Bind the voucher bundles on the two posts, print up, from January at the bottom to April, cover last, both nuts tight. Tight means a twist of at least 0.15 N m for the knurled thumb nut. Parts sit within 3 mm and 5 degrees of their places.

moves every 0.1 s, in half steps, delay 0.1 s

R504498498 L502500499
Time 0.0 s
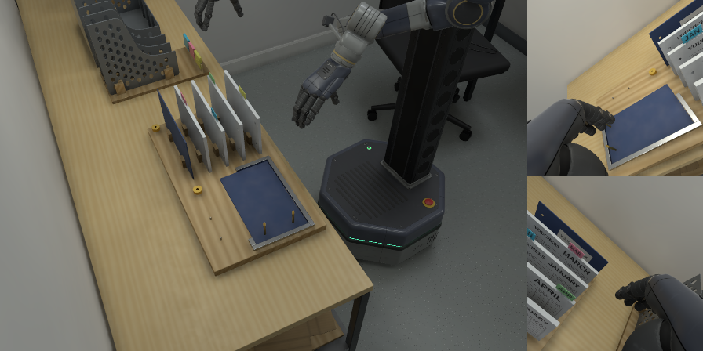C549 R464697567500600500415500448096t515488623i521606624m504606625r487607622l472604602e498693642 L524708482500600500585500552096t515512623i521394624m504394625r487393622l472396602e557701553

R504492498 L504494498
R503480501e499482498 L504480500e499482498
R503464501e500466500 L504462500e500464500
R504452500e499454498 L502452499e499454498
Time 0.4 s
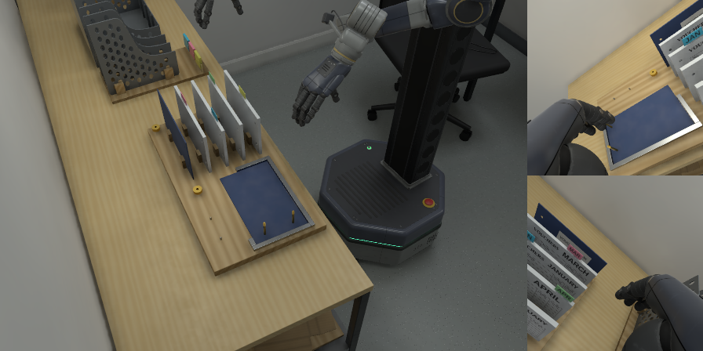C549 R463693567500600500415500448096t515488623i521606624m504606625r487607622l472604602e498689642 L524703482500600500585500552096t515512623i521394624m504394625r487393622l472396602e557697553

R504448498e496452497 L504450498e496452497
R504452498e496454497 L504454498e496456497
R502460499e499462498 L502462499e500462500
R502474499e505472502 L502474499e505470502
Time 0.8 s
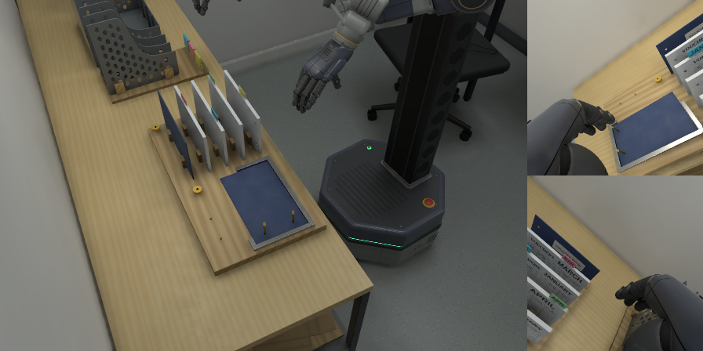C549 R464683567500600500415500448096t515488623i521606624m504606625r487607622l472604602e497679642 L524694482500600500585500552096t515512623i521394624m504394625r487393622l472396602e556687553

hold
R504498500
hold
hold
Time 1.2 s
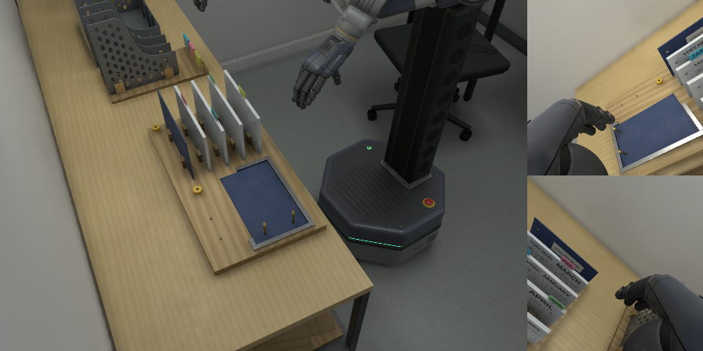C549 R464682567500600500415500448096t515488623i521606624m504606625r487607622l472604602e498677642 L524693482500600500585500552096t515512623i521394624m504394625r487393622l472396602e557686553

hold
B500500502
B501498512
B504496526
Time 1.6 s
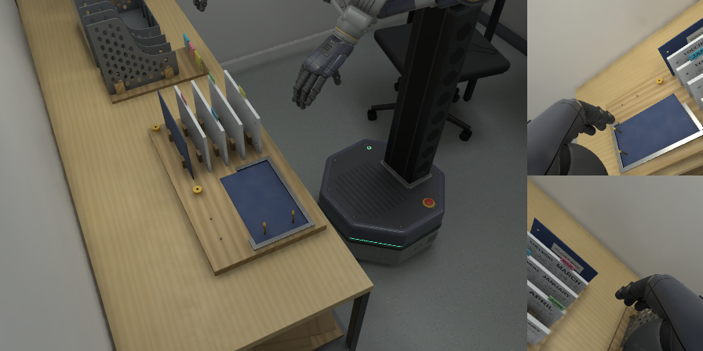C549 R464682566500600500415500447096t515488623i521606624m504606625r487607622l472604602e497677641 L526692481500600500585500553096t515512623i521394624m504394625r487393622l472396602e557686553

B506493541
B507491554
B508490563
B509490568
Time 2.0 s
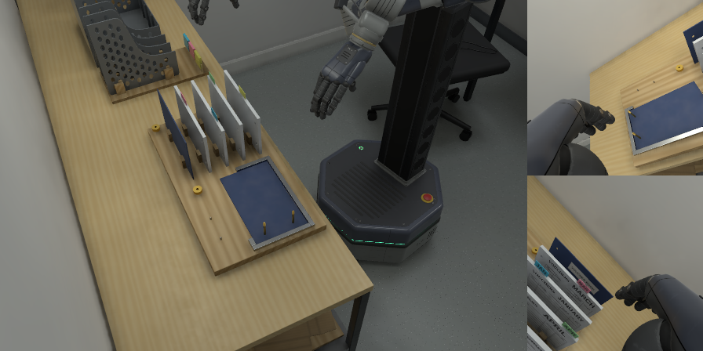C549 R463682545500600500425500434096t515488623i521606624m504606625r487607622l472604602e485677625 L538693470500600500575500566096t515512623i521394624m504394625r487393622l472396602e558685546

B510489570
B509489569
B508491563
B507492553
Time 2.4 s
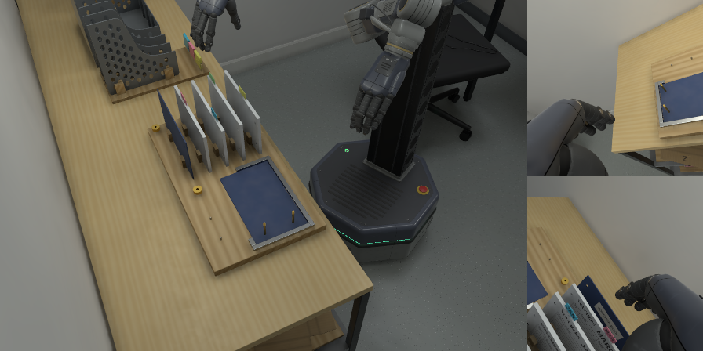C549 R469682517500600500440500420096t515488623i521606624m504606625r487607622l472604602e474677600 L557693460500600500560500580096t515512623i521394624m504394625r487393622l472396602e561685538

B506494541
B504496527
B501498512
hold
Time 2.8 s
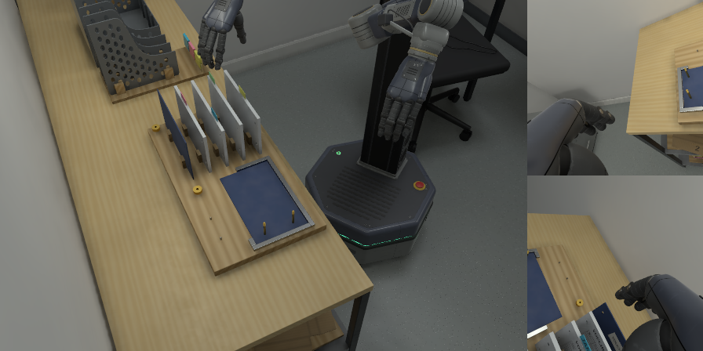C549 R473682506500600500447500415096t515488623i521606624m504606625r487607622l472604602e470677589 L566693456500600500553500585096t515512623i521394624m504394625r487393622l472396602e563685535

hold
hold
hold
hold
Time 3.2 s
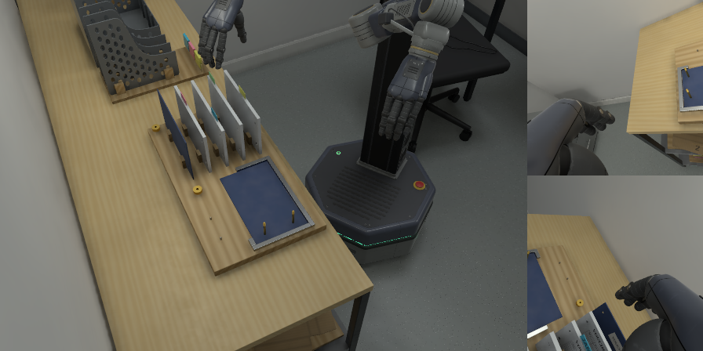C549 R473682506500600500447500415096t515488623i521606624m504606625r487607622l472604602e470677589 L565692457500600500553500585096t515512623i521394624m504394625r487393622l472396602e563685535

hold
hold
hold
R497508504496506497500t500507501i500493501m500492500r500493500l500495503 L504488494494500496500t500493501i500507501m500508500r500508500l500505503
R490518507491510495500t500512501i500488501m500488500r500488500l500491505 L503474483487502491500t500489501i500512501m500512500r500512500l500509505
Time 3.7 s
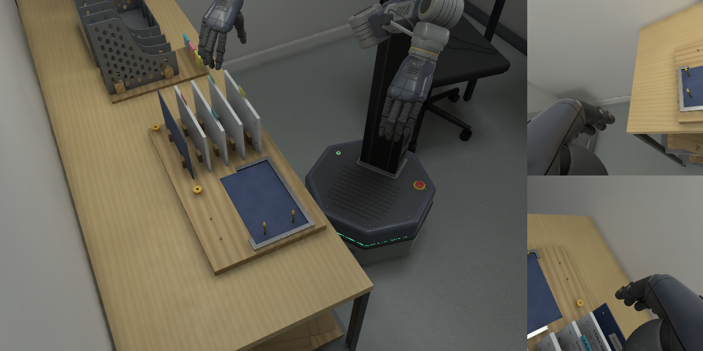C549 R473682506501600500447500415096t515488623i521605624m504606625r487606622l472604602e471678590 L566692457501600500553500585096t515512623i521395624m504394625r487393622l472396602e563686535

R486524509489512494500t500512501i500487501m500488500r500488500l500491504 L503460474479504488500t500488501i500513501m500512500r500512500l500509504
R485524509489514494500t500512500i500489500m500488500r500488500l501490504 L504448467473504484500t500488500i500511500m500512500r500512500l501510504
R485526509489516494500t500512500i500489500m500488500r500488500l501492503 L504444465469504481500t500488500i500511500m500512500r500512500l501508503
R485526509488516493500t500512500i500489500m500488500r500488500l500486502 L504444465469504481500t500488500i500511500m500512500r500512500l500514502
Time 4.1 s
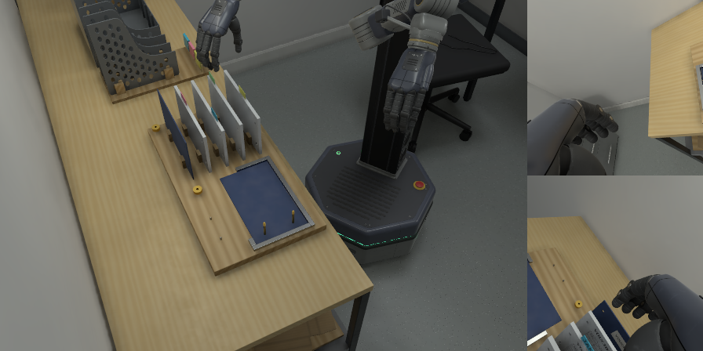C549 R469687508505600491438496421070t515504624i521589626m504590625r488590622l472592608e474686595 L566683450511598483556508583070t515496624i521411626m504410625r488410622l472408608e563686532

R485526509488514493500t500512500i500489500m500488500r500488500l500486501 L502446471469504481500t500488500i500511500m500512500r500512500l500514501e502500490
R485526511489514494500t500511500i500488500m500488500r500488500 L500446476471504480500t500489500i500512500m500512500r500512500
R485528511488516493500t500509500i500488500m500488500r500488500l500491499 L497446479470504479500t500490500i500505500m500507500r500507500l500507499
R485528509488516493500t500509500i500494500m500493500r500493500l500491500 L495446480470504479500t500497500i500506500m500505500r500505500l500503500
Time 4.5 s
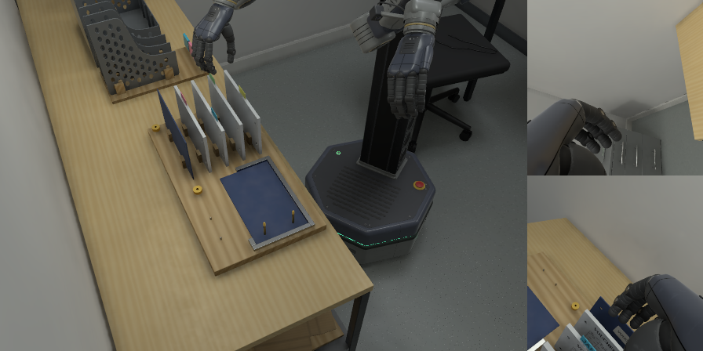C549 R465693509509598482429493429041t515518624i521574626m504574625r488574622l472577610e479695600 L566670442525589461560517578041t515482624i521426626m504426625r488425622l472423610e564686530

R485526509490514493500t500508500i500494500m500495500r500495500l500496500 L496448482472504478500t500497500m500503500r500503500l500503500
R485526509490514493500t500503500m500496500r500497500l500497500 L493450485472504478500m500501500
R485528509488516493500i500498500m500499500r500497500e527528520 L489452492472504478500t501486497i500508498m500504499
R485528511488516493500t501507498i500495499m500497499 L487454495474504477500t500496499i500503499m500502499
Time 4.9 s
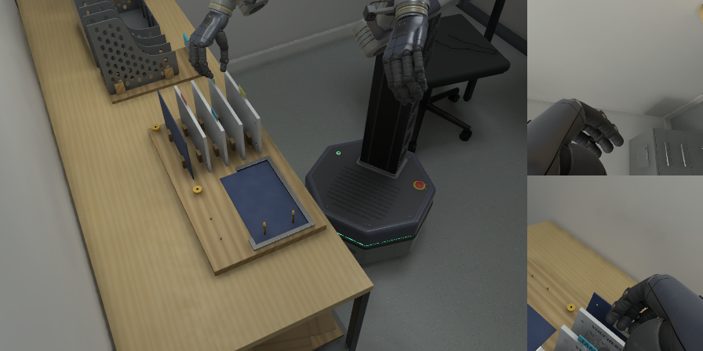C549 R461700511512595472421492439026t515526625i521566626m504567625r488567622l472570609e485702604 L565659438538573443566522572033t515477624i521430626m504429625r488429622l472427609e565688528

R485526511488516493500t500502500i500499500m500499500 L486454498474504477500t500501500i500499500m500501500
R485526511489514494500 L486456498473504475500i500496501m500499501e506512499
R486530509489514494500i500502500 L484462499473504475500e509514500
R485534509489516494500 L479464503474504477500e511516499
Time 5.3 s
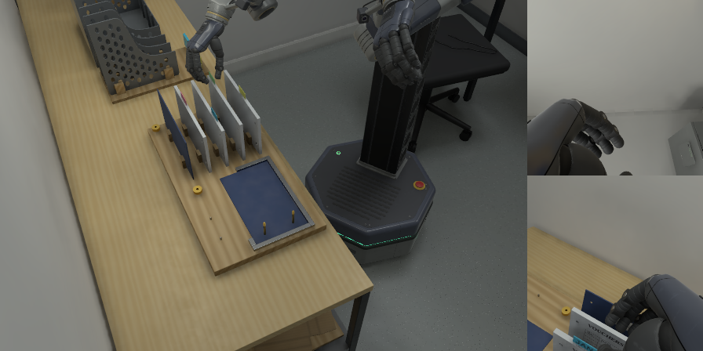C549 R457706513514592462415492449022t515528624i521565626m504566625r488566622l472569609e493708607 L561648437548552429572523565030t515475624i521431625m504430625r488429622l472427609e567691527

R488542508490514493500 L477468507475504474500
R493550508493510494500 L475472507477504473500
R495552504 L476472509475504474500
R499544503498502501500 L474474510475504474500
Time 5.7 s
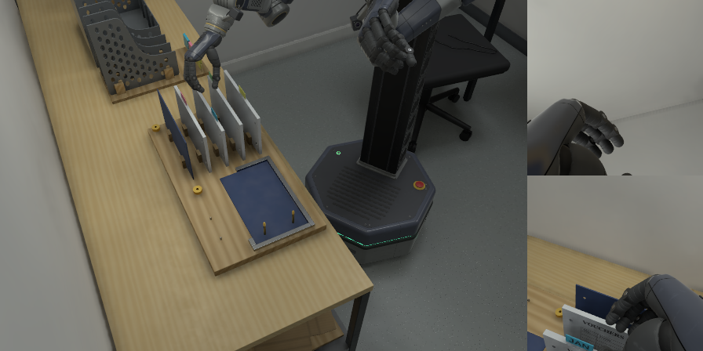C549 R455716514514588455410493457023t515528625i521566625m504566625r488566622l472569609e502715608 L555640437553528420578520559030t515476624i521431625m504430626r488429622l472427609e570695527

R503526501 L470480512477504473500
L469488514477504473500
R503498501500500500500 L466492518477504473500
L466494518478504473500
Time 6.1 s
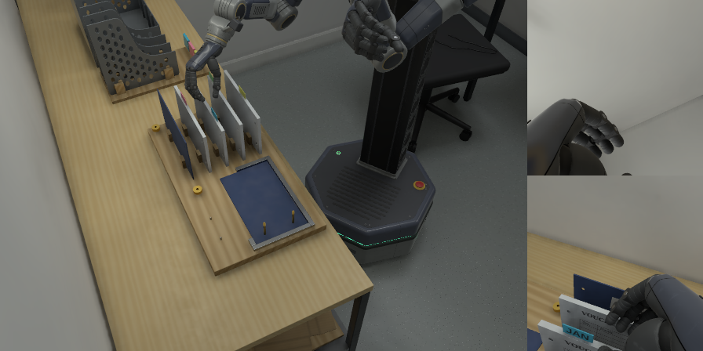C549 R454721514514588455410492458023t515528625i521566625m504566625r488566622l472569609e505716609 L548636440554502416583513554030t515476624i521431625m504430626r488429622l472427609e574699527

L466496518478504473500
L467498520478504473500
L468506521478506473500
L470514525478506471500e528528509
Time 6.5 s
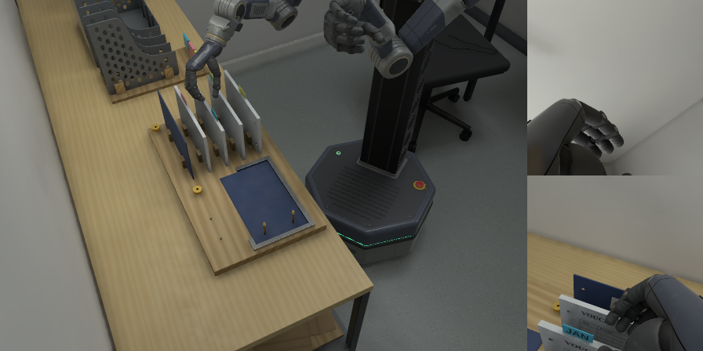C549 R454721514514588455410492458023t515528625i521566625m504566625r488566622l472569609e505716609 L539634444549477416587503550030t515476624i521431625m504430626r488429622l472427609e578704526

L472518526478506471500
L472518526481504474500
L481514520485504478500
L486510513488504484500
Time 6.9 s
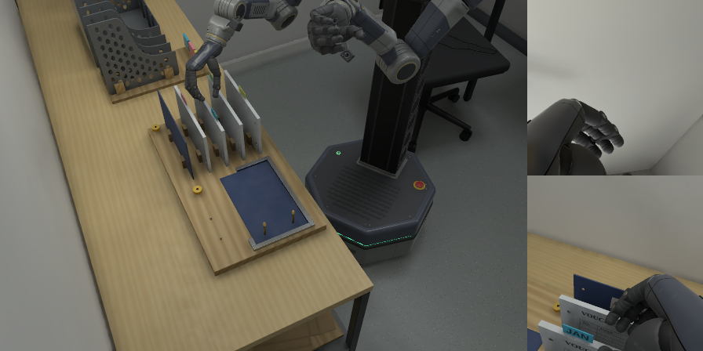C549 R454721514514588455410492458023t515528625i521566625m504566625r488566622l472569609e505716609 L532637450539455419588492547030t515476624i521431625m504430626r488429622l472427609e584710528

L494504507
hold
hold
hold
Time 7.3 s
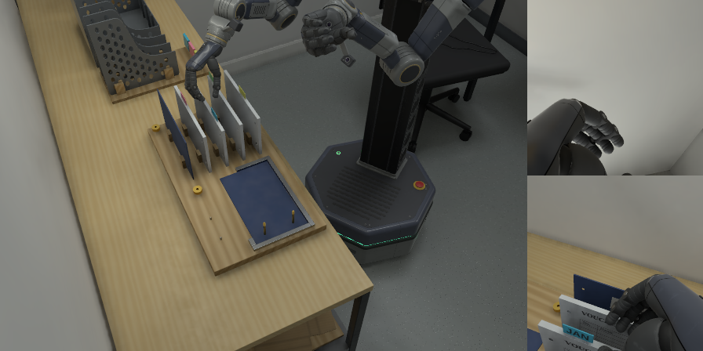C549 R454721514514588455410492458023t515528625i521566625m504566625r488566622l472569609e505716609 L530638451535450421588489546030t515476624i521431625m504430626r488429622l472427609e585711528

hold
hold
R504496500 L507498501
R505496502 L509496500
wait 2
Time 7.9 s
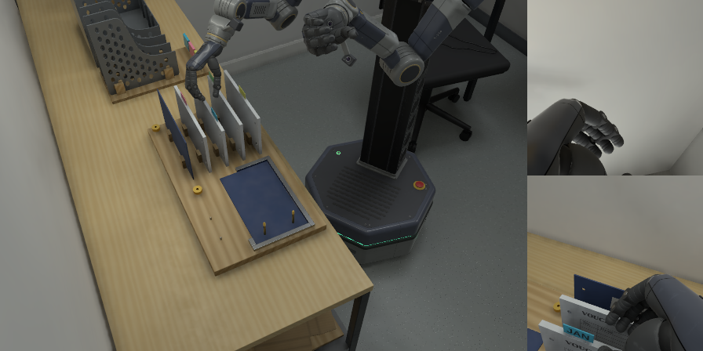C549 R455721514514588455410492458023t515528625i521566625m504566625r488566622l472569609e505716609 L531638451535450421588489546030t515476624i521431625m504430626r488429622l472427609e585711528

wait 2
L502498504
L498496505497500499500
L492492511495502498500
L489488514495504498500e502500486
L485486520494506496500e503498479
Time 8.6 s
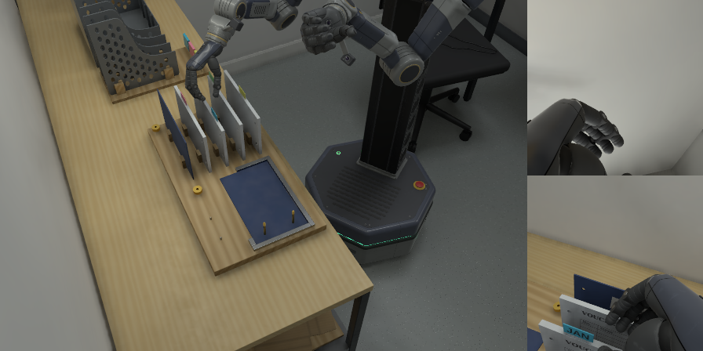C549 R455721514514588455410492458023t515528625i521566625m504566625r488566622l472569609e505716609 L529637452534448422589489545030t515476624i521431625m504430626r488429622l472427609e585710527

L480484523491506495500e505498478
L473484528489508494500e504496476
L471484533488510493500e505496473
L467486538487510491500e506496471
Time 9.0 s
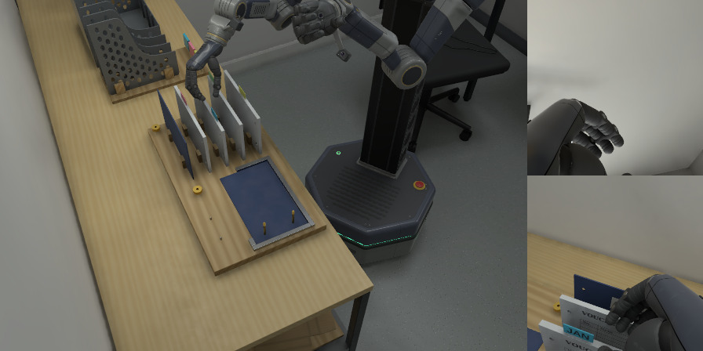C549 R455721514514588455410492458023t515528625i521566625m504566625r488566622l472569609e505716609 L523633458527441424590488541030t515476624i521431625m504430626r488429622l472427609e587710522

L464490541484510490500e507494468
L463496544483510488500e511494466
L462504546482510486500e514494463
L460512547482510484500e515492460
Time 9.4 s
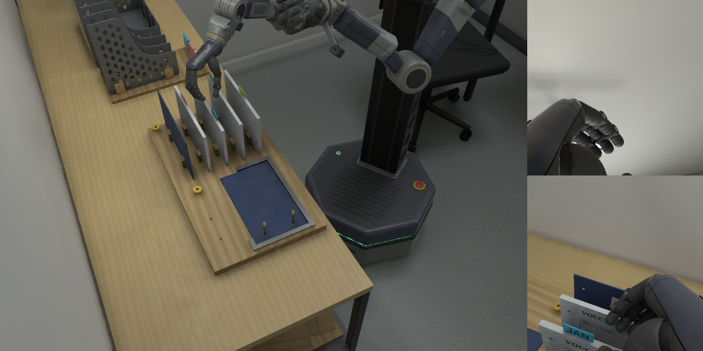C549 R455720514514588455410492458023t515528625i521566625m504566625r488566622l472569609e505716609 L514632467516431430592485536030t515476624i521431625m504430626r488429622l472427609e589709515

L458522548480510481500e517492461
L460532547481510478500e519492460
L462544546481510478500e521490459
L467552542480508476500e521488459
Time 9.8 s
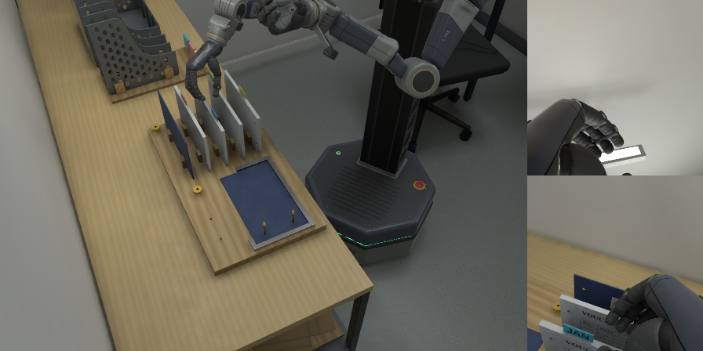C549 R455721514514588455410492458023t515528625i521566625m504566625r488566622l472569609e505716609 L503637478499420440592475532030t515476624i521431625m504430626r488429622l472427609e593707506

L469564539481508474500e523488460
L474576534483508473500e526488461
L480584527482506471500e527488463
L488590521482504471500e528488465
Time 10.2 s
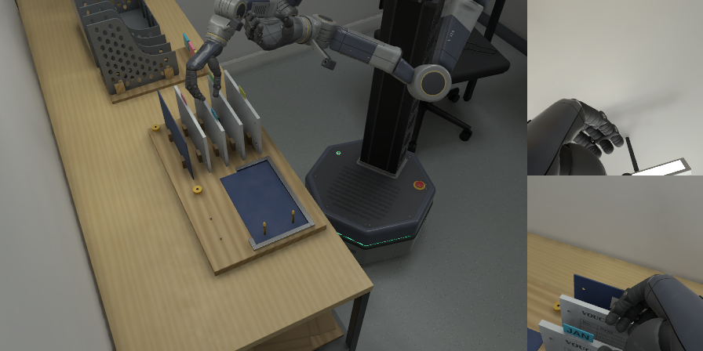C549 R455720514514588455410492458023t515528625i521566625m504566625r488566622l472569609e505716609 L496652486479415452587462531030t515476624i521431625m504430626r488429622l472427609e599704498

L494598516484504470500e528488465
L500602509484504470500e527486468
L508602503484502470500e529486471
L515602500486500471500e528488476
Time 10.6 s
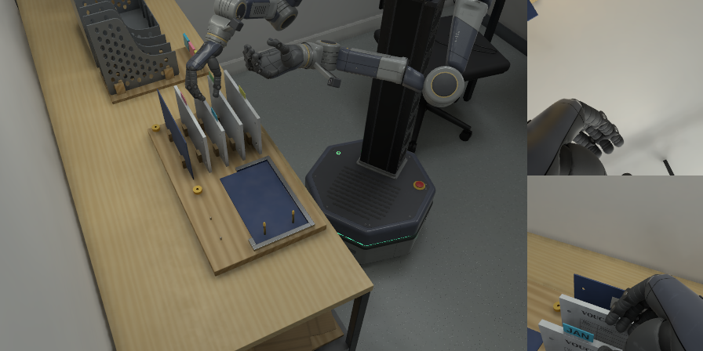C549 R455720514514588455410492458023t515528625i521566625m504566625r488566622l472569609e505716609 L493675489459417463577447534030t515476624i521431625m504430626r488429622l472427609e605702491

L522600496487500473500e527490477
L527596492490500474500e526490479
L530590488490500474500e525490482
L532582487491500476500e522490485
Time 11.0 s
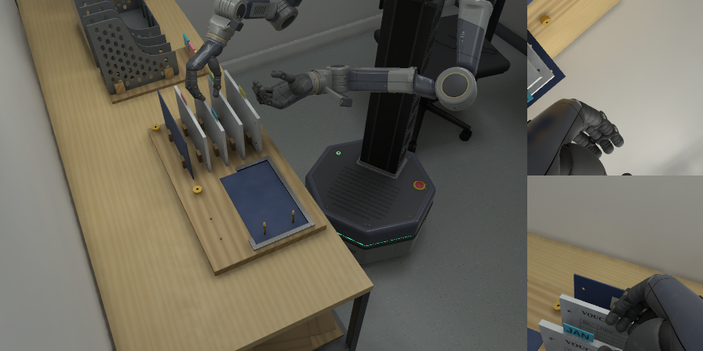C549 R455720514514588455410492458023t515528625i521566625m504566625r488566622l472569609e505716609 L497697488442424471565435539030t515476624i521431625m504430626r488429622l472427609e611700487

L532574487493500479500e518492487
L531564490494498483500e515494489
L529554491493498485500e514496491
L526544490494500487500e513496494
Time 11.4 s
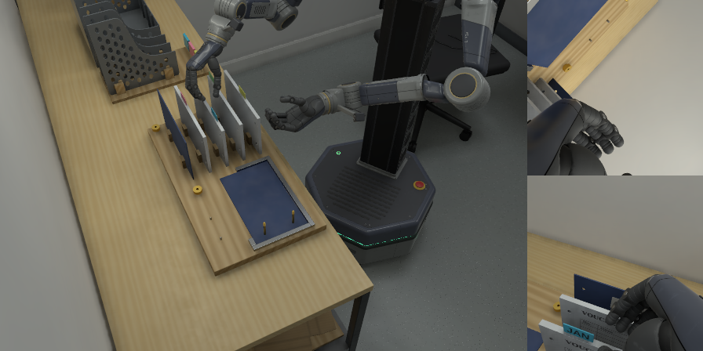C549 R455721514514588455410492458023t515528625i521566625m504566625r488566622l472569609e505717609 L503713486431432474554428544030t515476624i521431625m504430626r488429622l472427609e615698484

L523534492498500490500e511494495
L516522497499500494500e505496496
L508510498
L504502500499498498500
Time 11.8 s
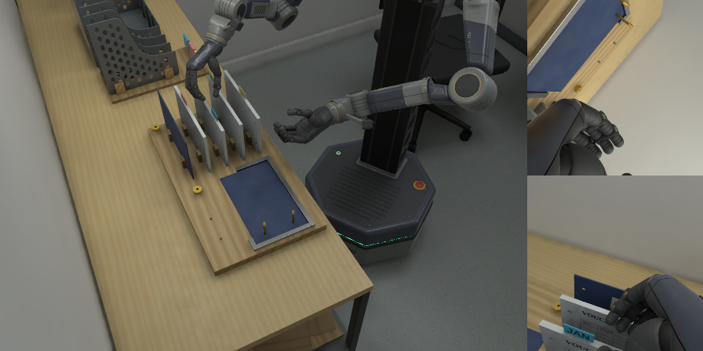C549 R455721514514588455410492458023t515528625i521566625m504566625r488566622l472569609e505717609 L507720484427437476549426545030t515476624i521431625m504430626r488429622l472427609e617698483

hold
L503498501500500500500
hold
Re490494507
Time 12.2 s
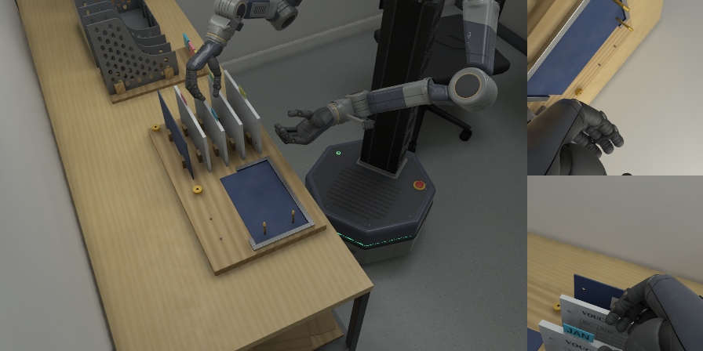C549 R455720514514588455410492458023t515528625i521566625m504566625r488566622l472569609e505716609 L507720484426437476548425546030t515476624i521431625m504430626r488429622l472427609e617698483

R502498499e475480523
Re461468536
Re456458543
Re451452543
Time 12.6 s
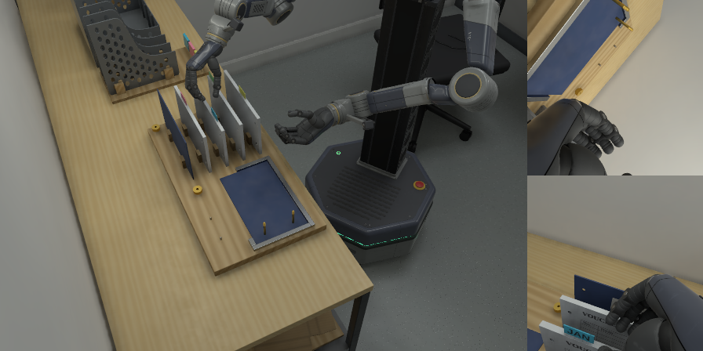C549 R455721514514588455410492458023t515528625i521566625m504566625r488566622l472569609e498710615 L507720484426437476549425546030t515476624i521431625m504430626r488429622l472427609e617698483

Re451444541
Re451440536
Re451434532
Re451430527
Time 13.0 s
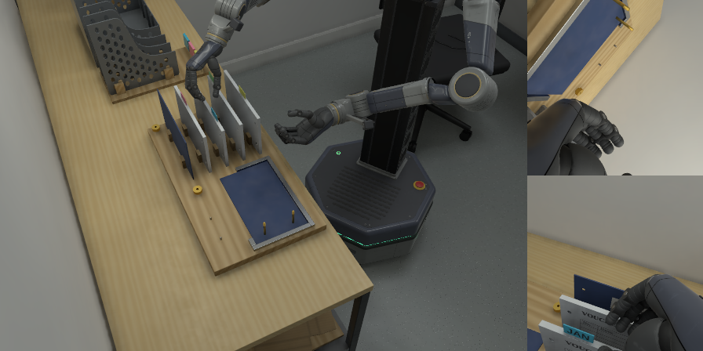C549 R455721514514588455410492458023t515528625i521566625m504566625r488566622l472569609e488697624 L507720484426437476549425546030t515476624i521431625m504430626r488429622l472427609e617698483

Re455426521
Re457422516
Re459418512
Re464420503
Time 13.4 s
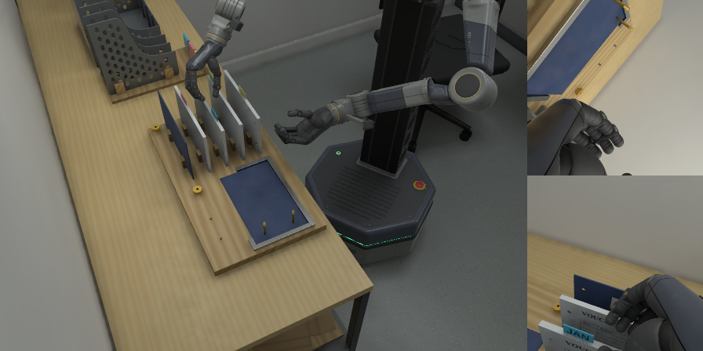C549 R455721514514588455410492458023t515528625i521566625m504566625r488566622l472569609e478681627 L507720484426437476549425546030t515476624i521431625m504430626r488429622l472427609e617698483

Re477446498
R503498501
hold
hold
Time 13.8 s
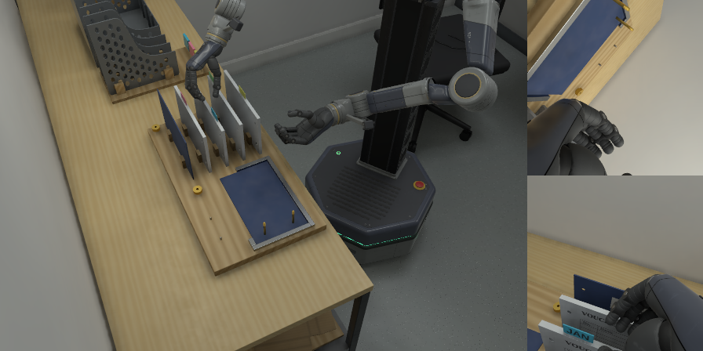C549 R455721514514588455410492458023t515528625i521566625m504566625r488566622l472569609e476674628 L507720484426437476549425546030t515476624i521431625m504430626r488429622l472427609e617698483

R503514501
R503530501499500503500e507522497
R502540499e510528498
R502544499499500503500t500505500i500496500m500496500r500495500l500496500e512534497
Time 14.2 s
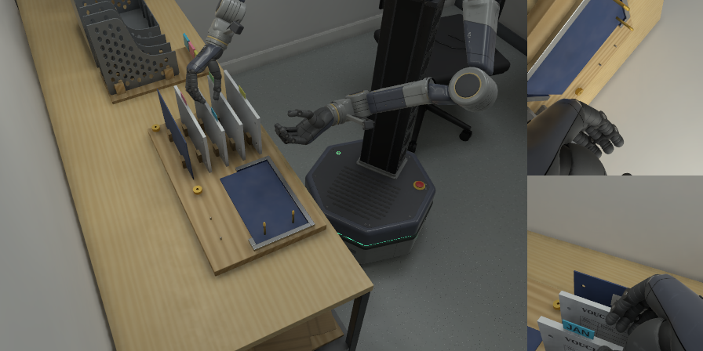C549 R455725514513588454410491458023t515528625i521566625m504566625r488566622l472569609e477678627 L507720484426437476549425546030t515476624i521431625m504430626r488429622l472427609e617697483

R504542500499500503500t500506500i500495500m500495500l500495500e514534496
R503536501499500503500i500495500m500495500r500495500l500495500e512528497
R503520501t500505500i500495500m500495500r500495500l500495500e507516497 L503498501
R503506501t500505500i500495500m500495500r500495500l500495500e503508496
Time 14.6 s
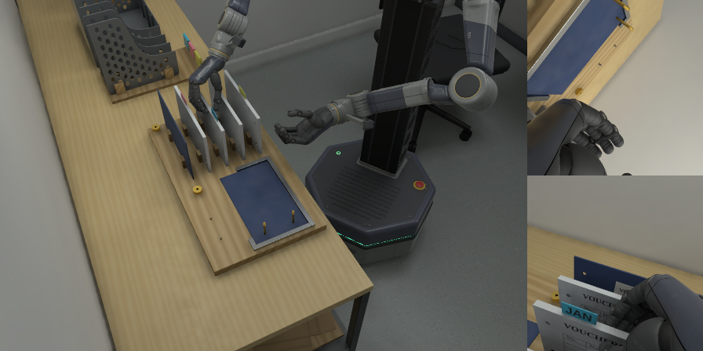C549 R455734513512588454410490457013t515533625i521561625m504561626r488561622l472563609e480683627 L507720484426437476549425546030t515476624i521431625m504430626r488429622l472427609e617698483

Rt500505500i500495500m500494500r500494500l500494500e499500498
Ri500494500m500494500r500494500l500494500
Rt500506498i500497499m500499499l501495500
Rt501515494i499495497m500498497r500497499
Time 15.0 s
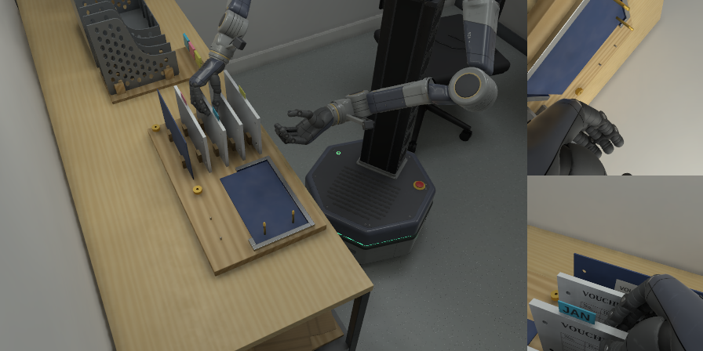C549 R454734513512588454410490457006t515535625i521556626m504555626r487555623l472556609e480683627 L507720484426437476549426546030t515476624i521431625m504430626r488429622l472427609e617698483

Rt502524490i499491496m500496497r501496498
Rt502524490i499490496l500498499
Ri500489496m501494498
hold
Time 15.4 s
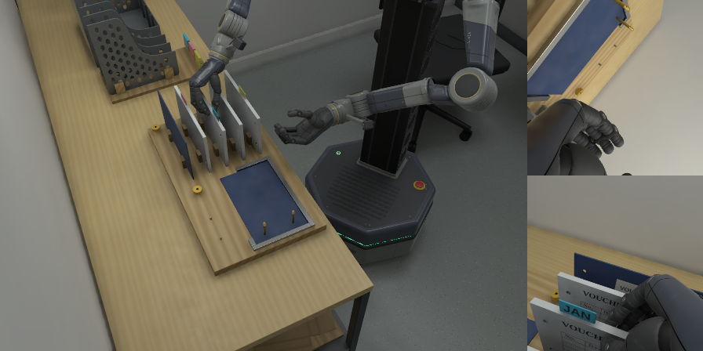C549 R454734513512588454410490457004t515537624i521556625m504556625r488555622l472555609e479683627 L507720484426437476548425546030t515476624i521431625m504430626r488429622l472427609e617698483

R503494501 L503500501
R503478501 L503510501
R504456500 L503520501
R504436498e482464500 L504524500
R505422496e479454497 L504524500
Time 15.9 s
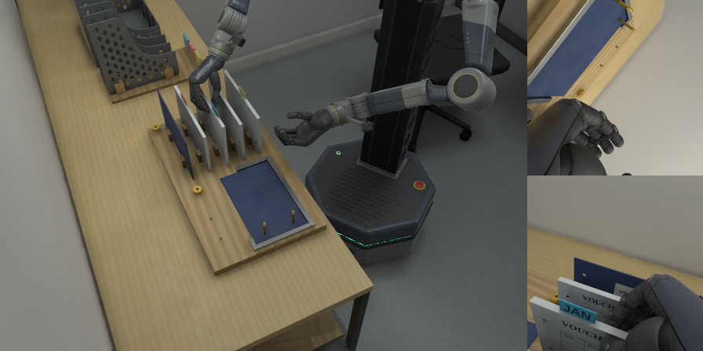C549 R455728513512588454410490457004t515537624i522556625m505556625r488555622l472555609e478679627 L507724484426437476549426546030t515476624i521431625m504430626r488429622l472427609e616699485

R507408492e475446489
R511400486e472438482 L503504501
R511394482e472434478
R510394480499500498500e476434476
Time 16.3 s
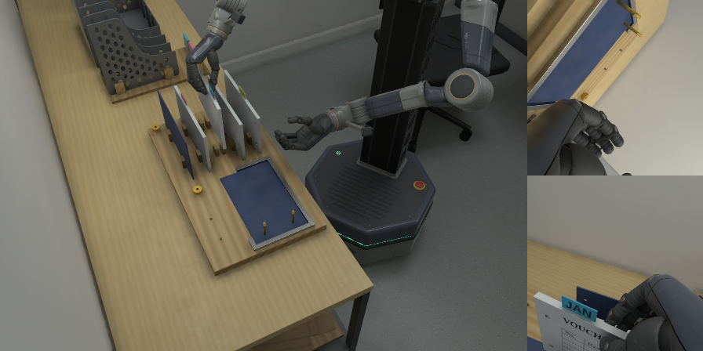C549 R456709511512588454410490458004t516537624i522557625m505555625r488554622l472553609e472666625 L507726484426437476549426546030t515476624i521431625m504430626r488429622l472427609e616700485

R511398475498500492500e478434473
R514406469498500486500e481446469
R514434463495500476500e485474463
R513466461492500468500e489496461
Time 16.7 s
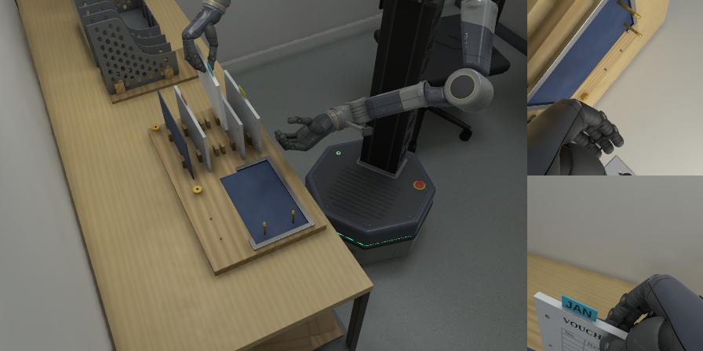C549 R458688505519586452409497458004t516538624i522557625m505555625r488554622l472553609e468655618 L507726484426437476549426546030t515476624i521431625m504430626r488429622l472427609e616699485

R509492463492498464500e492516468
R507504464492498464500e494524468
R510508464493498466500e495526465 L503496501499500503500
R510510464493500466500e497532464
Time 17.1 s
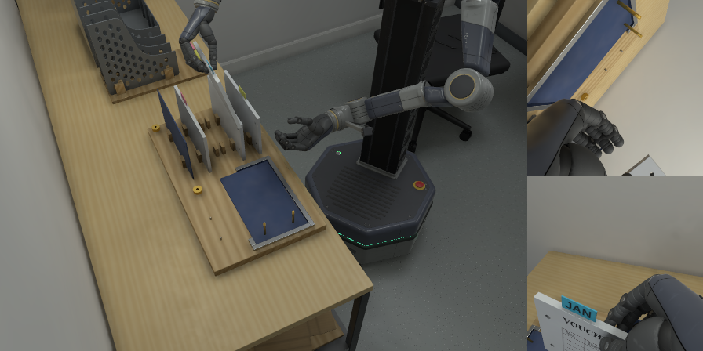C549 R461687496541575449412519456004t516537624i522557625m505555625r488554622l472553609e467659611 L507726484426437476549426546030t515476624i521431625m504430626r488429622l472427609e616700485

R510510464492500464500e498534463
R510510464490500465500e500532467
R513510465491498467500
R513510465493498466500
